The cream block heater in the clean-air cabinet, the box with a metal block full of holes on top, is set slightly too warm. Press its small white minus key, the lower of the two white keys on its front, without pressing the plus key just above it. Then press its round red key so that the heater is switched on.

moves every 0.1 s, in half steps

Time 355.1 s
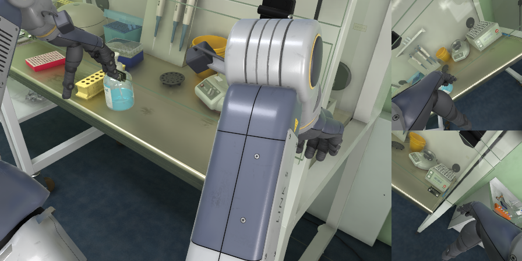C535 R533584345500600500563500578096t515488623i521606624m504606625r487607622l472604602e505585269 L448591417500600500437500422096t515512623i521394624m504394625r487393622l472396602e422590342

R497498500 L497500500
Lt507496501i500497499m500499500
Lt537473501i501491496m500491499r500496499
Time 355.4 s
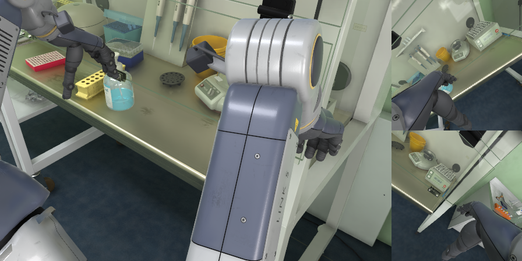C535 R533584345500600500563500578096t515488623i521606624m504606625r487607622l472604602e505585269 L448591417500600500437500422096t517511623i521394624m504394625r487393622l472396602e422590342

L497498500t557443487i503475486m500478495r499487495l497496497
Lt548419466i505470479m500462483r496472485l494491493
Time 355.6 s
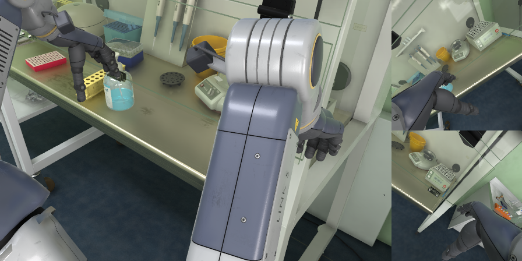C535 R533584345500600500563500578096t515488623i521606624m504606625r487607622l472604602e505585269 L448591417500600500437500422088t554486623i522384620m504383624r487387620l471395602e422590342

Lt508415454i504473478m500466480r496470480l490484486
Lt485441465i503485485m500479484r497480485l491484485
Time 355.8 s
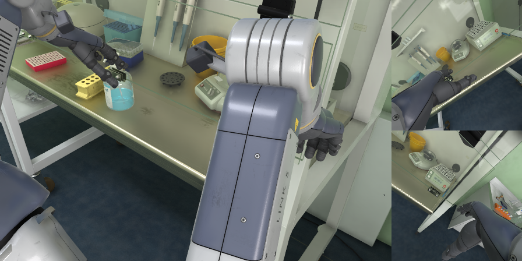C535 R533584345500600500563500578096t515488623i521606624m504606625r487607622l472604602e505585269 L448591417500600500437500422047t579427593i525365606m504365617r484366608l466388597e422590342

Lt480471483i501495495m500493495r498491492l495493493
Lt488491496i501498498r499497497l498498497
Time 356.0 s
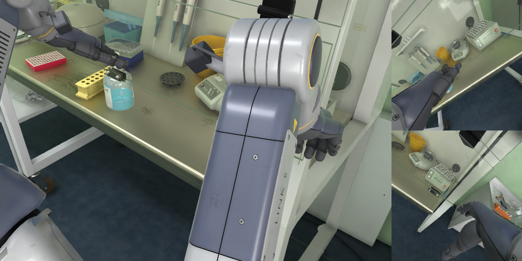C535 R532584345500600500563500578096t515488623i521606624m504606625r487607622l472604602e505585269 L447591416500600500437499422026t566403577i526361603m504362616r484361604l462380590e422590342

Lt496504507i501506505m500523509r500507505l499502501
L502500506t491511513i501515511m501575501r502552517l502526513
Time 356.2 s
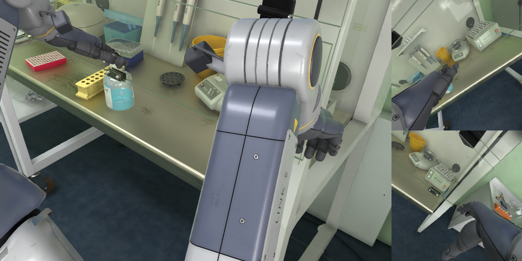C535 R532584345500600500563500578096t515488623i521606624m504606625r487607622l472604602e506585269 L447591416500600500437500422021t559399576i526362604m504363616r483362605l462382591e422590342

Lt484517515i500523515m501595462r506593492l511566504
R496498498 Lt478517512i502518511m501564440r506586452l516576470
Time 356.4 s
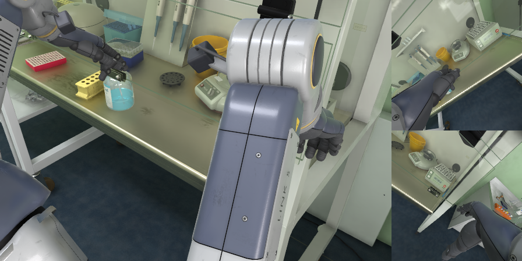C535 R533584346499600500563500578096t515488623i521606624m504606625r487607622l472604602e506585269 L448591417500600500437500422000t550410590i527377615m505440613r484420620l467416606e422590342

Lt482510505m500520452r506542440l511547450
L496498498t491506502i502506503m500501481l507513465
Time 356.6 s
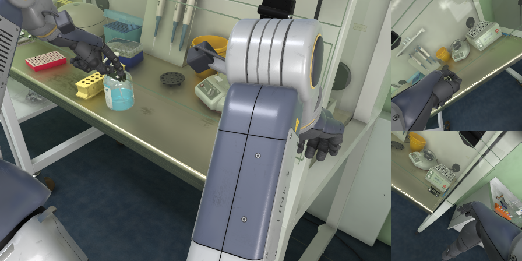C535 R533584345500600500563500578096t515488623i521606624m504606625r487607622l472604602e505585269 L448591417500600500437500422000t535419595i528386620m505460570r490464571l476464570e422590342

R497498500 Lt498502499m500500494
Lt500502500i500503501r500500496l501499495
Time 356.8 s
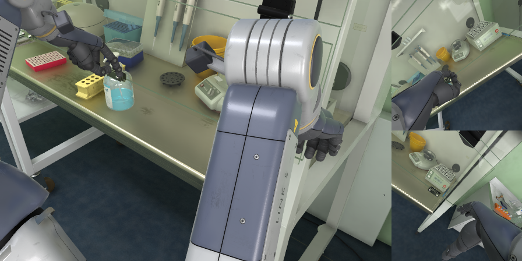C535 R533584345500600500563500578096t515488623i521606624m504606625r487607622l472604602e505585269 L448591417500600500437500422000t533420595i529388621m505460565r490462561l478464559e422590342

Lt500502500r500500498l501500498
R497496500e506500500 L497504500l500500498e500506500
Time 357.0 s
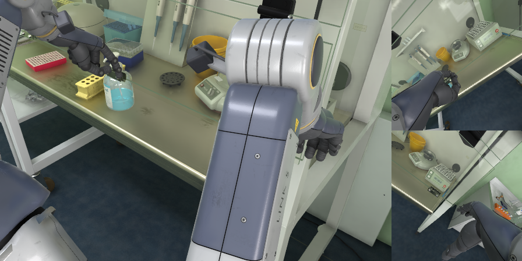C535 R533584345500600500563500578096t515488623i521606624m504606625r487607622l472604602e505585269 L448591417500600500437500422000t533421594i529390622m505460564r490462559l478463556e422590342

Re510502502 L497512500l500499499e500514500
Re514506504 L497518500l500499499e502520499
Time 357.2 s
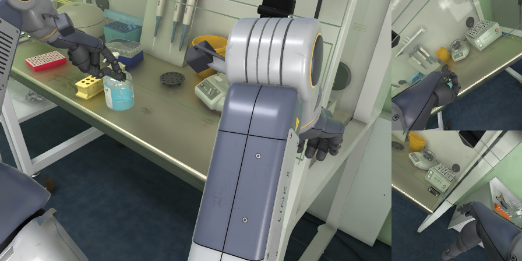C535 R533584345500600500563500578096t515488623i521606624m504606625r487607622l472604602e506585269 L448592417500600500437500422000t533422594i529390621m505460564r490462558l478464556e422592342

Re518506506 L497524500l500499499e502524499
Re521508506 L499528498e502530499
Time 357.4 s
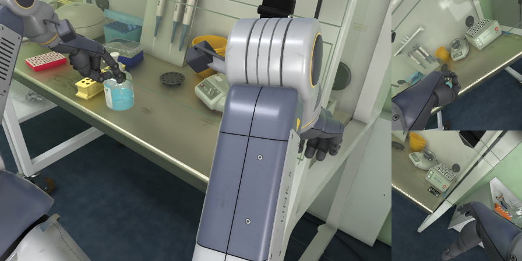C535 R533584345500600500563500578096t515488623i521606624m504606625r487607622l472604602e508586270 L448595417500600500437500422000t533422594i529390621m505460564r490462558l478463555e422594342

Re521508506 L497532500e501534502
Re522508508 L497536500e501536502
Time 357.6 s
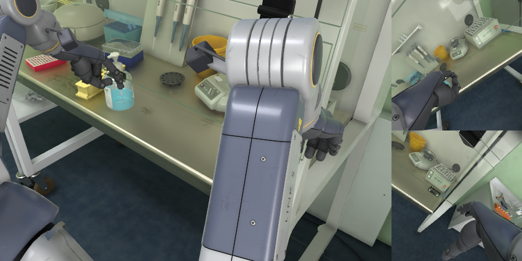C535 R533584345500600500563500578096t515488623i521606624m504606625r487607622l472604602e510587270 L448598417500600500437500422000t533422594i529390621m505460564r490462558l478462555e422598342

Re523508509 L497538500e500540500
Re523508509 L497540500e500542500
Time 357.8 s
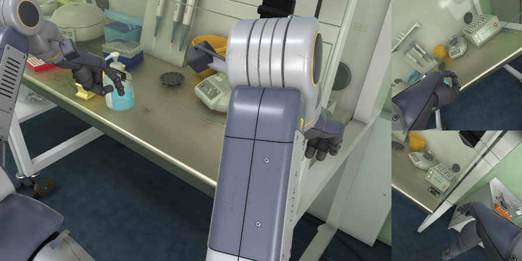C535 R533584345500600500563500578096t515488623i521606624m504606625r487607622l472604602e513588271 L448603417500600500437500422000t533422594i529390621m505460564r490462558l478462555e422602342

Re521508509 L497540500e500542500
Re519508510 L497540500e500540500
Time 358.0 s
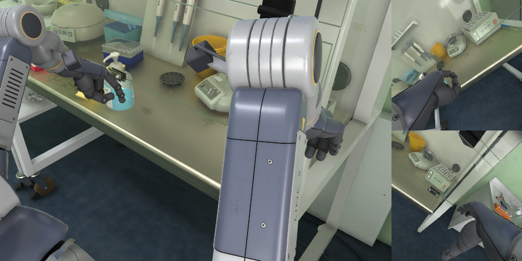C535 R533584345500600500563500578096t515488623i521606624m504606625r487607622l472604602e515589272 L448608417500600500437500422000t533422594i529390621m505460564r490462558l478462555e422607342

Re518508509 L497538500e500540500
Re516508510 L497536500e503538500
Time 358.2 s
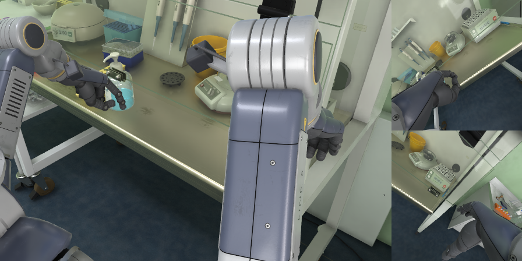C535 R533584345500600500563500578096t515488623i521606624m504606625r487607622l472604602e517590273 L448612417500600500437500422000t533422594i529390621m505460564r490462558l478462555e422612342

R497498500e515508508 L497534500e503536500
Re512506508 L497530500e503530500
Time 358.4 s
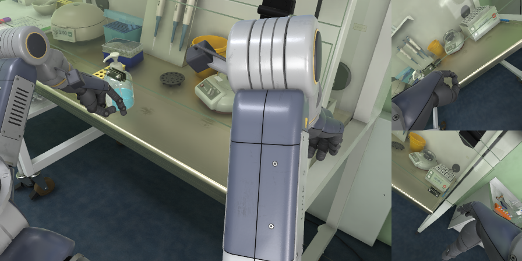C535 R533584345500600500563500578096t515488623i521606624m504606625r487607622l472604602e519591274 L448615417500600500437500422000t533422594i529390621m505460564r490462558l478462555e422615342

R497498500e509506505 L497524500e500526500
Re507504505 L497518500e500520500
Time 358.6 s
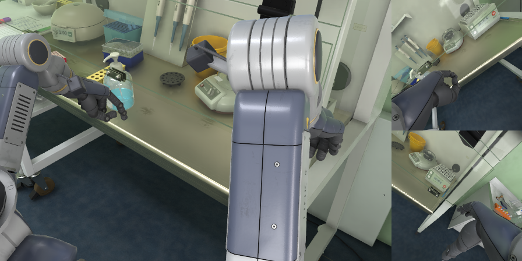C535 R533584345500600500563500578096t515488623i521606624m504606625r487607622l472604602e520591275 L448619417500600500437500422000t533422594i529390621m505460564r490462558l478462555e422618342

R497500500 L497514500e500514500
Le500508500
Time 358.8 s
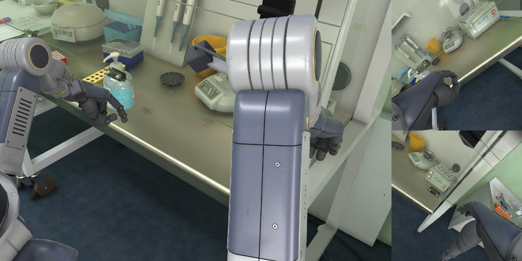C535 R533584345500600500563500578096t515488623i521606624m504606625r487607622l472604602e520591275 L448620417500600500437500422000t533422594i529390621m505460564r490462558l478462555e423620342

hold
hold
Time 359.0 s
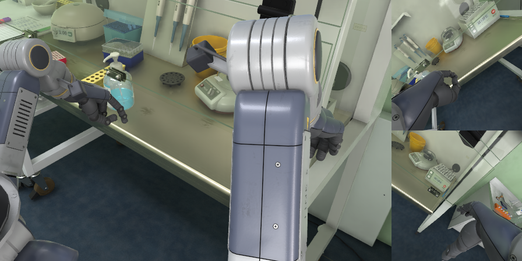C535 R533584345500600500563500578096t515488623i521606624m504606625r487607622l472604602e520591275 L448621417500600500437500422000t533422594i529390621m505460564r490462558l478462555e423620342

hold
L509508482505502493500
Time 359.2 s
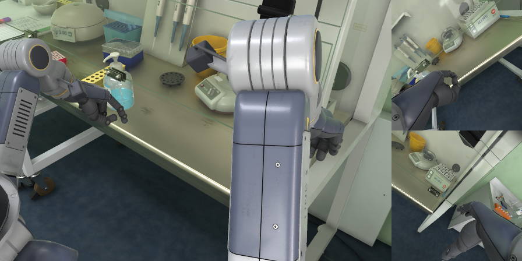C535 R533584345500600500563500578096t515488623i521606624m504606625r487607622l472604602e520591275 L448621417501600501437501422000t533422594i529390621m505460564r490462558l478462555e422620342

L523516468511506488500
L537520464517510483500
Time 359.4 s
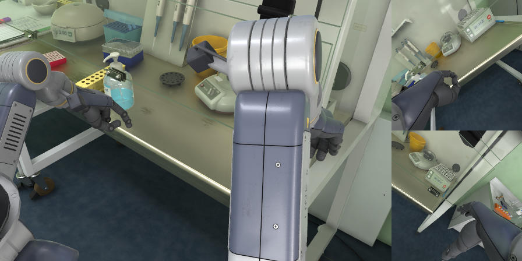C535 R533584345500600500563500578096t515488623i521606624m504606625r487607622l472604602e520591275 L452623413506600506435508425000t533422594i529390621m505460564r490462558l478462555e417624339

L548522470522512476500
L554524481524514472500e408554486
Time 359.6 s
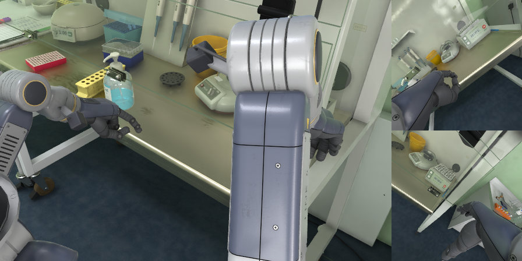C535 R533584345500600500563500578096t515488623i521606624m504606625r487607622l472604602e520591275 L458625410516598514433521429000t533422594i529390621m505460564r490462558l478462555e407630336

L556524495524514472500e414548504
L558522506525514474500e422540519
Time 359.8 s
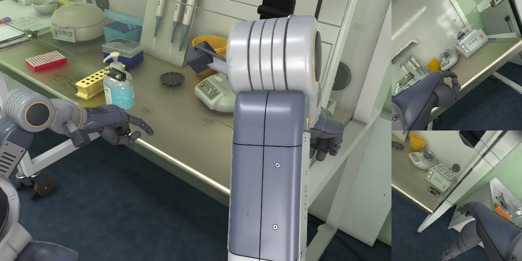C535 R533584345500600500563500578096t515488623i521606624m504606625r487607622l472604602e520592275 L465628410526594521432533435000t533422594i529390621m505460564r490462558l478462555e398635336

L558520514525514474500
L562520521524514472500
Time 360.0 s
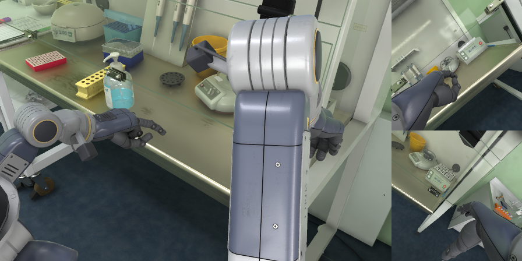C535 R533584345500600500563500578096t515488623i521606624m504606625r487607622l472604602e520591275 L472630412536589528432546442000t533422594i529390621m505460564r490462558l478462555e390639339

L567520527524514472500
L575518534523512475500
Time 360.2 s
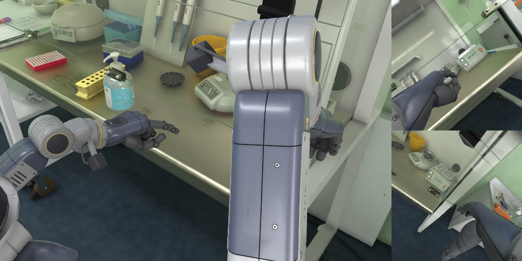C535 R533584345500600500563500578096t515488623i521606624m504606625r487607622l472604602e520591275 L481632416546582533434557450000t533422594i529390621m505460564r490462558l478462555e387641342

L586516537520512478500
L593510537511508485500
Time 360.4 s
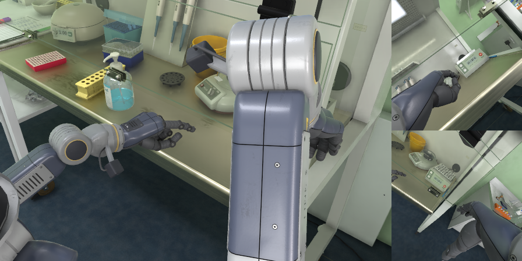C535 R533584345500600500563500578096t515488623i521606624m504606625r487607622l472604602e520592275 L491634420553577536437564457000t533422594i529390621m505460564r490462558l478462555e389641345

L592502535505502493500
L578494528
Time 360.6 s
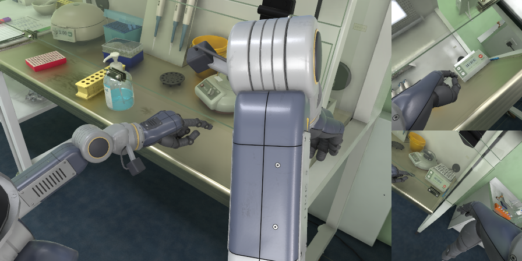C535 R533584345500600500563500578096t515488623i521606624m504606625r487607622l472604602e520592275 L501634423554576536437565457000t533422594i529390621m505460564r490462558l478462555e399638345

L555494519
L527494511
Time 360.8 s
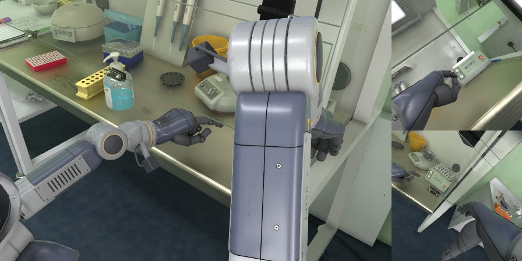C535 R533584345500600500563500578096t515488623i521606624m504606625r487607622l472604602e520592275 L506634424554576536437565457000t533422594i529390621m505460564r490462558l478462555e405635346

L507496505
hold
hold
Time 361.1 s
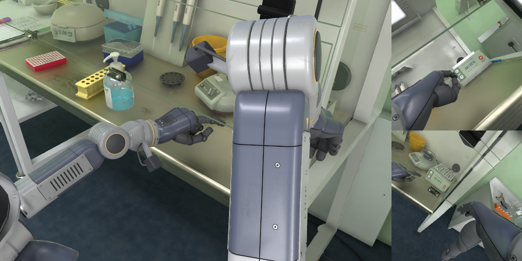C535 R533584345500600500563500578096t515488623i521606624m504606625r487607622l472604602e520591275 L506633425554576537438566458000t533422594i529390621m505460564r490462558l478462555e406634347

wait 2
L497498500
L497496500
hold
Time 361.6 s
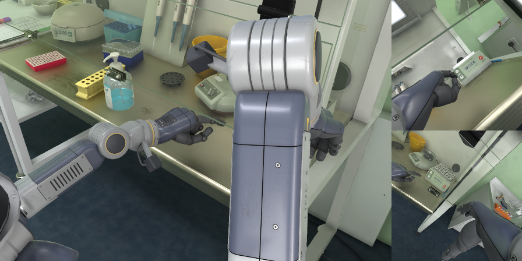C535 R533584345500600500563500578096t515488623i521606624m504606625r487607622l472604602e520591275 L506633425554576536437565458000t533422594i529390621m505460564r490462558l478462555e406634347

L497498500
hold
hold
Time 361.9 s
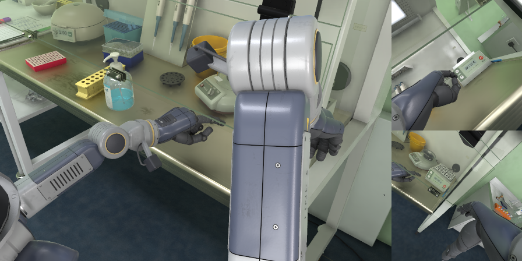C535 R533584345500600500563500578096t515488623i521606624m504606625r487607622l472604602e520591275 L506633425554576537438566458000t533422594i529390621m505460564r490462558l478462555e406634347

L516506510
L535514520
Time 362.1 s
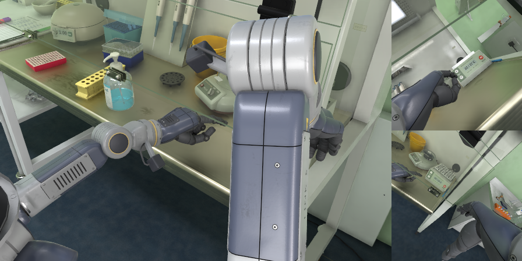C535 R533584345500600500563500578096t515488623i521606624m504606625r487607622l472604602e520592275 L508634426554576537438566458000t533422594i529390621m505460564r490462558l478462555e407634347

L547520528
L548522533
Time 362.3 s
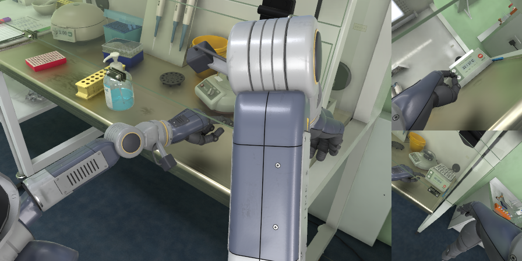C535 R533584345500600500563500578096t515488623i521606624m504606625r487607622l472604602e520592275 L515637430554576536437565457000t533422594i529390621m505460564r490462558l478462555e412632350

L540518529502498499500
L529514525
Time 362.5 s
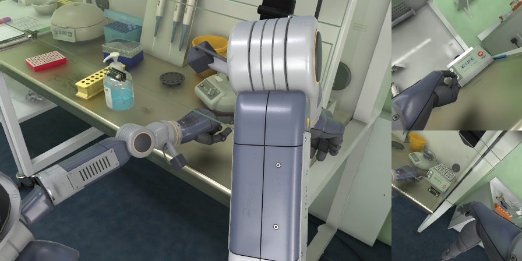C535 R533584346500600500563500578096t515488623i521606624m504606625r487607622l472604602e520592275 L519639433554575537438566457000t533422594i529390621m505460564r490462558l478462555e416629353

L517510520
L509508516
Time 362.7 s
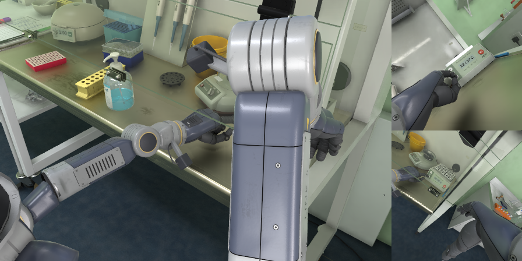C535 R533584345500600500563500578096t515488623i521606624m504606625r487607622l472604602e520591275 L521640435554575537438566457000t533422594i529391622m505460564r490462558l478462555e417628355

L505502509
hold
